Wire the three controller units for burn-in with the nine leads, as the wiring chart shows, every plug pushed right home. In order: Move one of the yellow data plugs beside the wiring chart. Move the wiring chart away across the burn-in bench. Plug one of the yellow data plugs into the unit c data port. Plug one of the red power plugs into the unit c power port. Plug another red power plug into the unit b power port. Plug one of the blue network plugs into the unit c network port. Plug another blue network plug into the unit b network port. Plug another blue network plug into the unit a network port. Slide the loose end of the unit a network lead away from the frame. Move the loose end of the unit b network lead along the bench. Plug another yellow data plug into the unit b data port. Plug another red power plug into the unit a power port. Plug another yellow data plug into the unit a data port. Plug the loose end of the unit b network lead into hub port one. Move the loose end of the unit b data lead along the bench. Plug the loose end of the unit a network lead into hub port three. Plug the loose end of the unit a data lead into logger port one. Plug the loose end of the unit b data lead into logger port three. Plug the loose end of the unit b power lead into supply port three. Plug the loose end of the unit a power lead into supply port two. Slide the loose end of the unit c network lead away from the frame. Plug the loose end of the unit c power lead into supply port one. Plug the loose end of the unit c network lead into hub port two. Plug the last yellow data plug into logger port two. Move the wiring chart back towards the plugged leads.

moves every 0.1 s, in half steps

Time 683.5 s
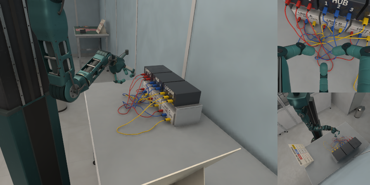C525 R485602506550579535518530406045t500469638i526515638m474515638e433577410

R446580468468500546500t500493508
R446580470467500544500
R446580470469498543500
R446582470470498545500
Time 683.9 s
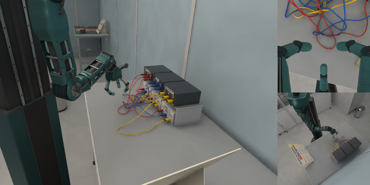C525 R473620499522596515512513402062t500462646i535520646m465520646e435577413

R447582467470498545500
R451574470470498540500
R467548480481500526500t500498501
hold
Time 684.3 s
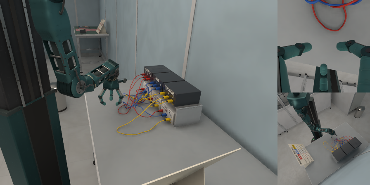C525 R463635492495600496511497401062t500462646i535520646m465520646e438576418

hold
R502498499500500500500
hold
hold
